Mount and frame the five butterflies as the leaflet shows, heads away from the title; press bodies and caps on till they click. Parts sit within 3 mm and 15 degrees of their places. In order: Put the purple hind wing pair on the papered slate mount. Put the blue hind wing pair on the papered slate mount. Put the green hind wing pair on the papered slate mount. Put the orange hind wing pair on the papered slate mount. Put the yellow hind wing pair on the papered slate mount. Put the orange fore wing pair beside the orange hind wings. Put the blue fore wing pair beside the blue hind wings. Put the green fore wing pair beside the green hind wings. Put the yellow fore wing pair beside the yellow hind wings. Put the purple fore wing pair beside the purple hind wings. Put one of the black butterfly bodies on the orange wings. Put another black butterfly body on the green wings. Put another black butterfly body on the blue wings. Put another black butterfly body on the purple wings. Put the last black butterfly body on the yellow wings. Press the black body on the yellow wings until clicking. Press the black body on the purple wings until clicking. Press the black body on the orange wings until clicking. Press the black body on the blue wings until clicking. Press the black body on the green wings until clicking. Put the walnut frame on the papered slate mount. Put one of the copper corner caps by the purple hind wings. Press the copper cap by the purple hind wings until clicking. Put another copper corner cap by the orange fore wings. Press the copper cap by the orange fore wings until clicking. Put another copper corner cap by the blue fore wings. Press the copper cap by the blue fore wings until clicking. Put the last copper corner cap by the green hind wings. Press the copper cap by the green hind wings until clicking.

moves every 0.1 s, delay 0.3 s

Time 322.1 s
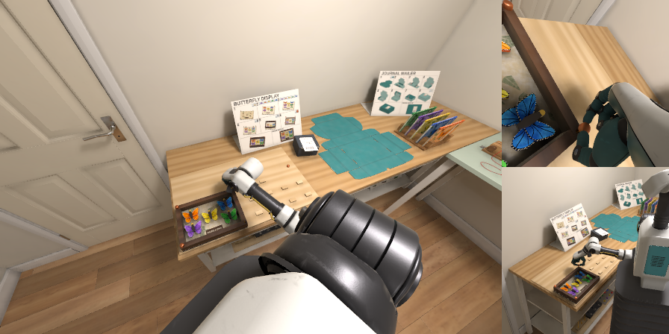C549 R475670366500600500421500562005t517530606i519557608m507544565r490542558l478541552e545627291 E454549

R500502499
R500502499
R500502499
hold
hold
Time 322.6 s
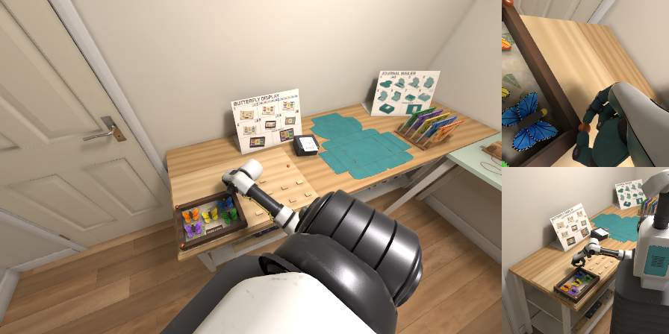C549 R475672366500600500421500562005t517530606i519557608m507544565r490542558l478541552e544628290 E454549

hold
Ri500497499
Rt500499500i500499500
Rt500498500i500502500
Rt500495500i500504500
Rt499492500i499512499m500500502r500500502l500500502
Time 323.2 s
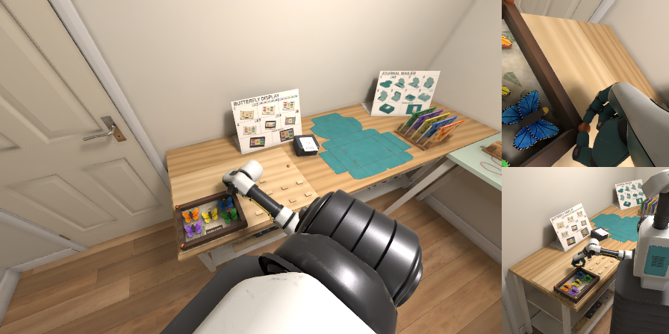C549 R475673366500600500421500562005t517530606i519557608m507544565r490542558l478541552e544628290 E454549

Rt499494500m500499506r500498503
Rt500499500i499507500m500499507r500499506l501497503
Rt500502500m500500506l501498503
Rm500501504r500500504l500500503
Rl500500503
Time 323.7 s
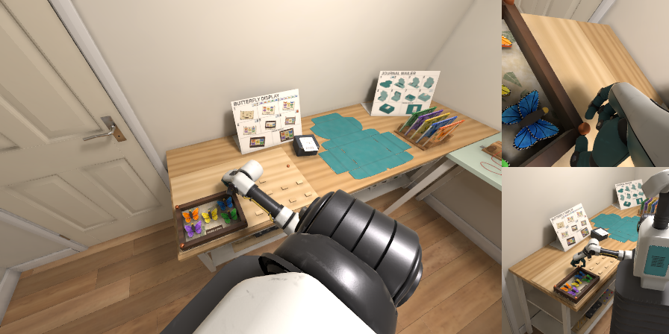C549 R475673366500600500421500562018t517523606i518567608m507544567r490541559l478541554e544628290 E454549

Rt500501500r500500502
Rl501499502
hold
R499497499t500505500i500495500
R499491499
R499486500t501504500i501495500
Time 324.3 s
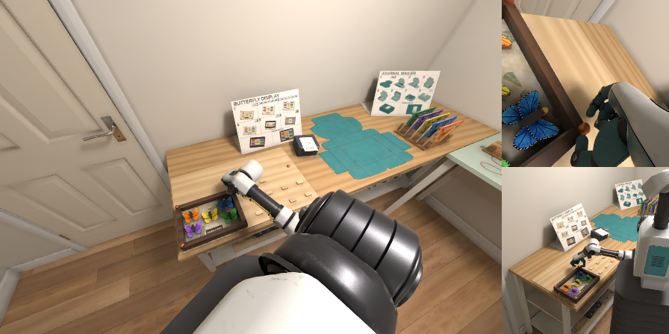C549 R475673366500600500421500562017t517525606i517569608m507544574r490540566l479539559e544628290 E454549

R500489499i501495500
Ri501495500
R500499498500500501500t500502500i500495500
R501499499501500501500t500503500i500495500
R501500499501500501500t500504500i501495500
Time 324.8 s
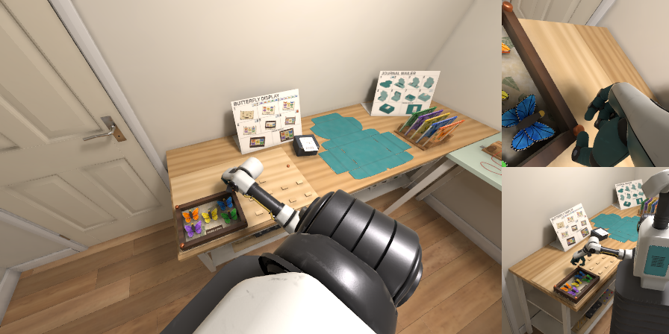C549 R475669366500600500421500562008t518530607i518562608m507544574r490540566l479539559e545627291 E454549

R501500499501500501500t500504500i501495500
R501500498t500504500i501495500
R501499499501500501500t500503500i500496500
R501499499t500503499i500497499
R500500499t500503499
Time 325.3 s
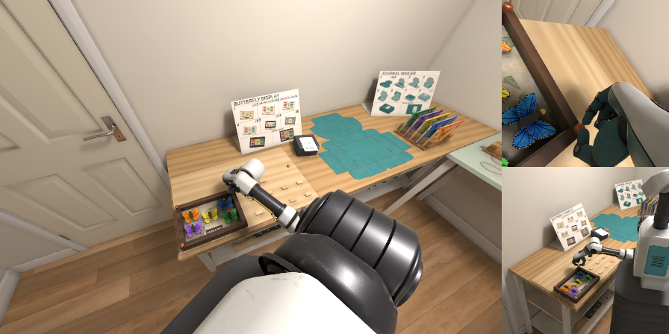C549 R476669366498600501421498562000t518534607i519555608m507544574r490540566l479539559e547627291 E454549

R500501499t500503500
R499502499t500504500
R499502499t500504500
Rt500501499i500498499
Rt501503498i501496498m500500499r500500499l500500499
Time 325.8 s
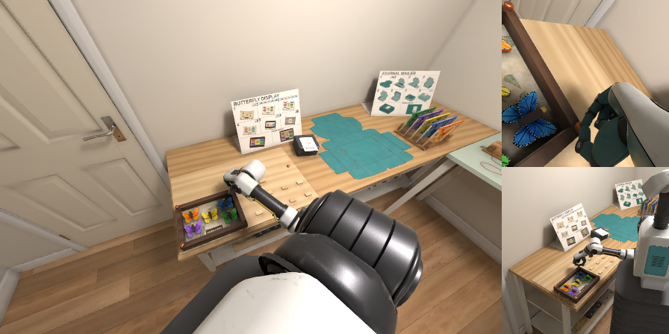C549 R476670366498600502422497562000t518539606i519552608m507544574r490540566l479539559e548627290 E454549

Rm500500498r500500498
Rt500503498l500501498
R500501499r500501498
R500503499m500500499
R500505499t500504498
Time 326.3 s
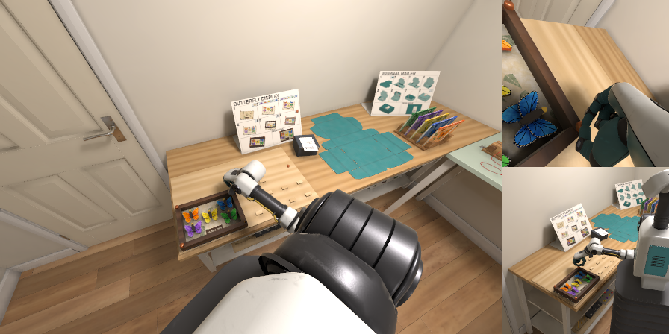C549 R476670366497600502422497562000t518540606i520551607m507544572r490540565l479539558e548627290 E454549

R500508499i500496498m500500499r500500499l500500499
R500509499m500500499
R500509499t501506498i501495498m500500498r500500498
R500509499l501500499
Rt501507498i501494498
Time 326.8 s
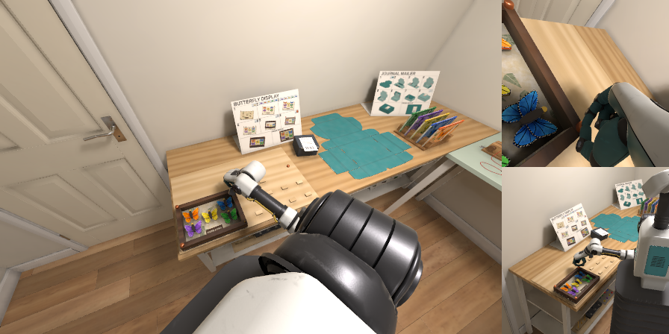C549 R476671367497600503421496562000t517539605i520550606m507544571r490541563l478540557e548627290 E454549

R500507498
R500504498t501508498i500493498m500500499l500500499
R500501497t501508497i500493497r500500499
R500499498t501509496i500492496m500500499
R500499499t502510495m500500499r500501499
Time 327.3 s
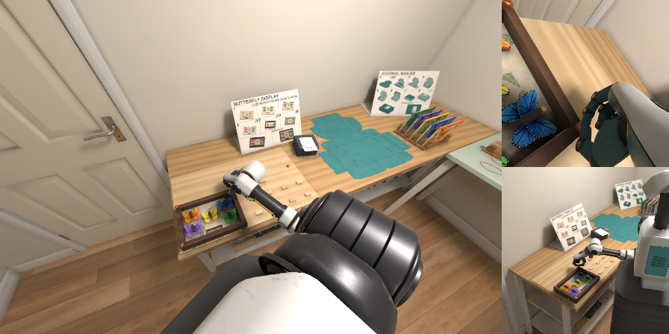C549 R476671367497600503421496562000t518540605i521550605m507544569r490541561l479540556e547627290 E454549

Ri502491495r500501499l500500499
Rt502511494i501490494m500500499
Rt502512494r500500499
Rt502513493i502489493m500500499l501501499
R500499499i502489493
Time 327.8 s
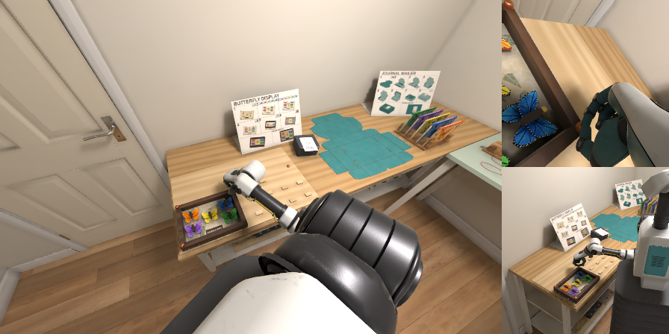C549 R476671366497600502422497562000t517540606i520550607m507544568r490542560l478540554e548627290 E454549

R500497499t502506496i501495496m500500501r500500501l501500501
R499493499t501496500i499508500m500499505r500499504
R499488500t500488501i498516501m499500506r500500504l501497504
R501485501t500486501i498516501m499500506r500500504
R509487509500504500500t499489501i498510501r500500502l500499503
R519490518499509499500i499504500r500500502
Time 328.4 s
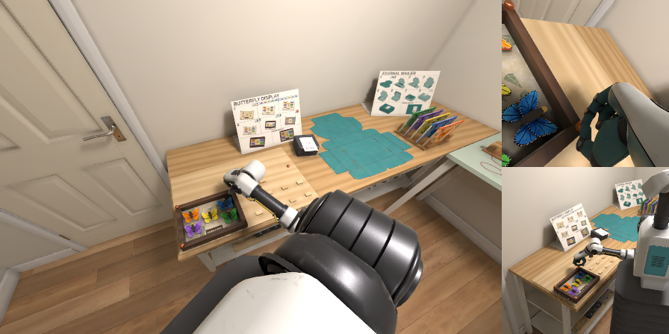C549 R476670366498600502422497562000t518540605i520551607m507544568r490541561l479540555e548627290 E454549

R530490527499514499500
R537489533499517499500r500499501l500501501
R540489535499518498500
R541488535500518498500
R542487534500518498500
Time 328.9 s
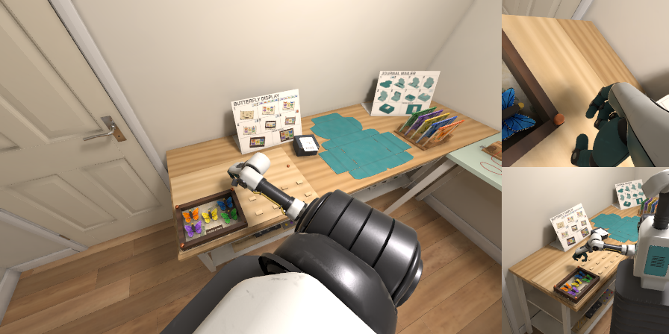C549 R484664373499600501429498570014t517526607i517567608m506544574r490541565l479538558e556621296 E454549

R542487533501518499500
R544489533501519498500
R544491531501519499500
R546493530501519499500
R547496528501519499500
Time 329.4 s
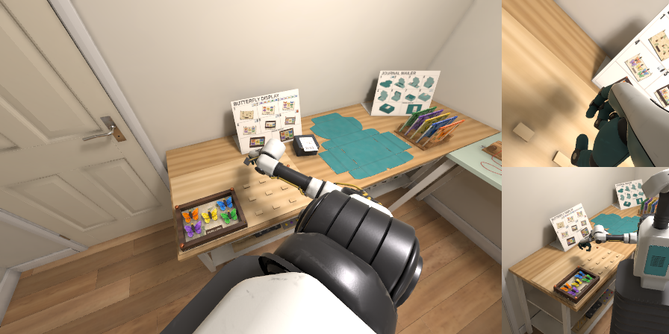C549 R505659391501600500455500589014t517526607i517568608m506544574r490540566l479539559e569606308 E454549

R548503525500519499500
R548511520500519500500
R546522513501517501500
R542530507501515501500
R532531502500512501500
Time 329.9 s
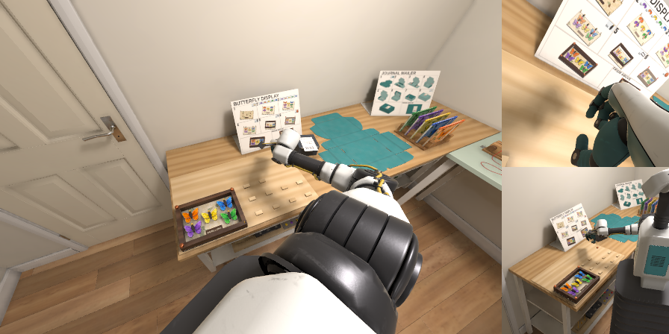C549 R529657406502600500487500599014t517526607i517568608m506544574r490540566l479539559e575595314 E454549

R521524499500508501500
R510514498500504500500
R503504498
hold
hold
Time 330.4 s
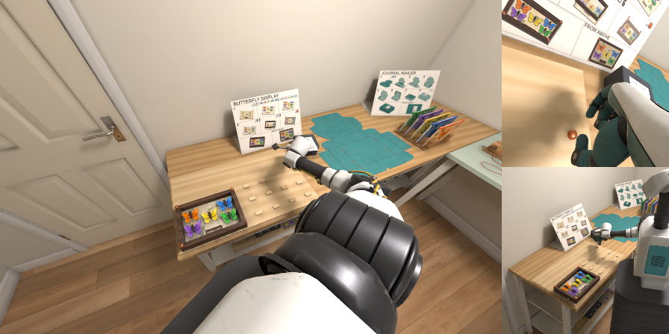C549 R548671410500600500512500599014t517526607i517568608m506544574r490540566l479539559e572600312 E454549

hold
R499506499
R499513500
R499517499
R499515499
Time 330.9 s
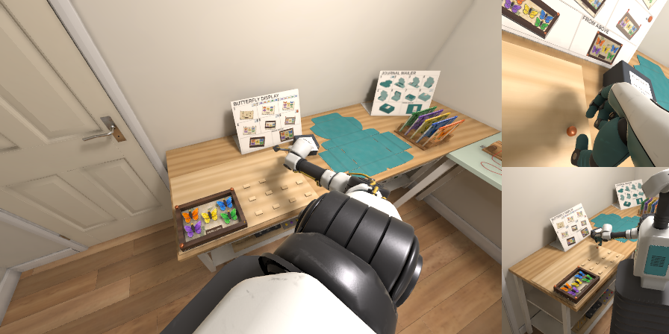C549 R550672410500600500513500599014t517526607i517568608m506544574r490540566l479539559e572601311 E454549

R499513499
R499510499
R499507499
R500504499
R499501499
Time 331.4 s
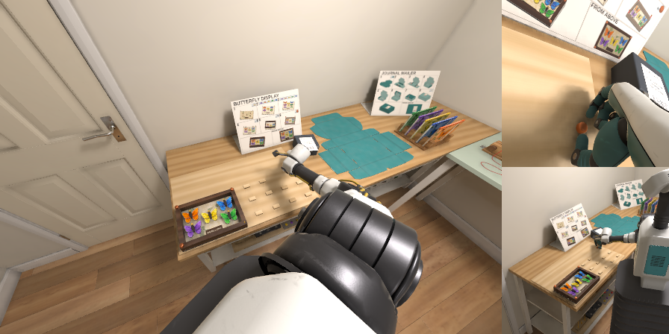C549 R550681410500600500513500599014t517526607i517568608m506544574r490540566l479539559e566607310 E454549

hold
hold
Rt500505500i500495501
hold
hold
Rt501502500i501494500
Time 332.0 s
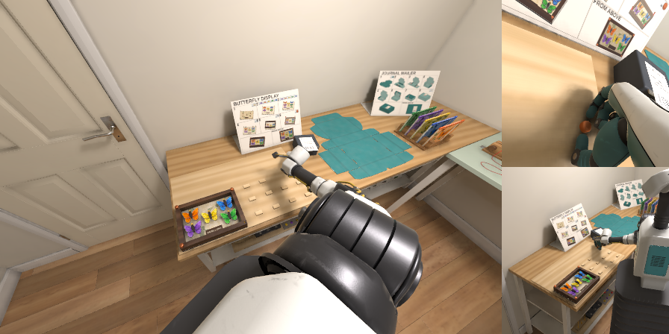C549 R550683410500600500513500599014t517526607i517567607m506544574r490540566l479539559e564609310 E454549

R500500498
Rt501502500i501494500
Rt500502500i501495500
Rt500499499i500499499
Rt500501498i500498498m500500499r500500499
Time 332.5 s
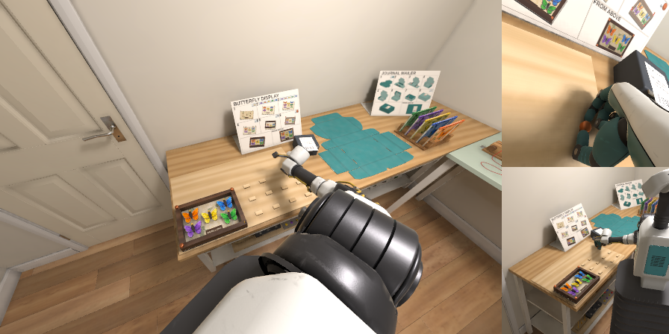C549 R550683410500600500513500599006t518531607i518561608m506544574r490540566l479539559e564609310 E454549

Rt500502498i500497498m501500497r500500497l500500497
Rl501500497
Rt500503499i500496499m500500497r500500497
Rm500500497r500500497l501501498
Rm500500497l500500498
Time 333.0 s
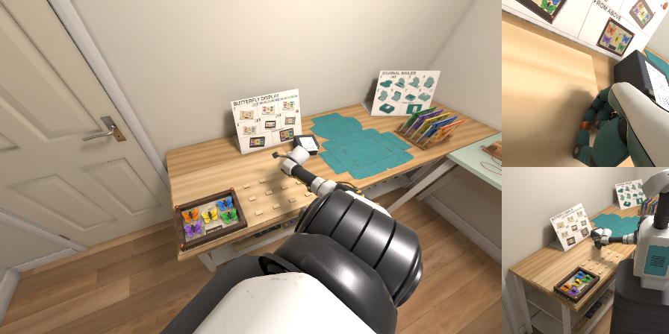C549 R550683410500600500513500599004t518532606i518559607m506544572r490540564l479539558e564609310 E454549

Rm500500497r500500497l500500498
Ri501495499m500500497r500501498l500500498
R500496499
R500493499m500500497r499501499l500501499
R499488500
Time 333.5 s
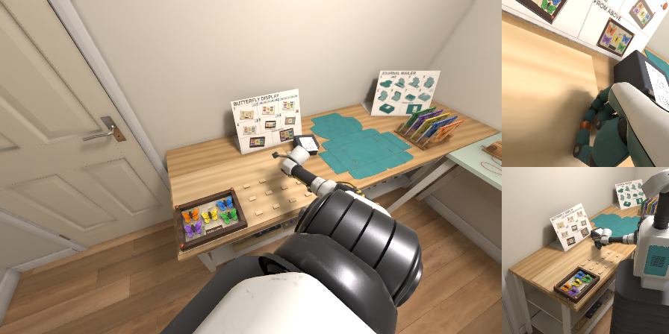C549 R550683410500600500513500599004t518533606i518560607m507544568r491540560l479539554e564609310 E454549

R497483499m500501498r499501499l500501499
R492477498501498499500
R485470497502495498500
R475463494502492498500
R467459489501489497500
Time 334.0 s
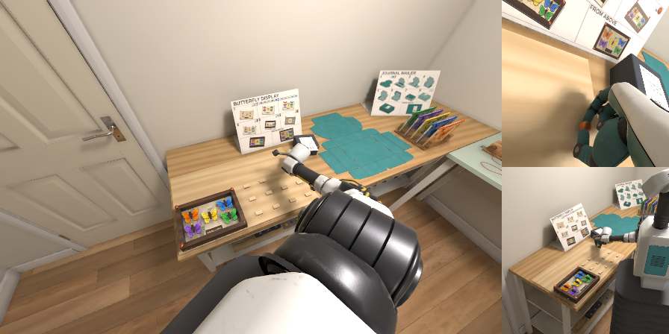C549 R549678410500600500513500599004t518533606i518559608m507544564r490541558l478541553e567606310 E454549

R462462481501487497500
R459468474500486497500
R459479467499485497500
R458487462499484498500
R461495458498484499500
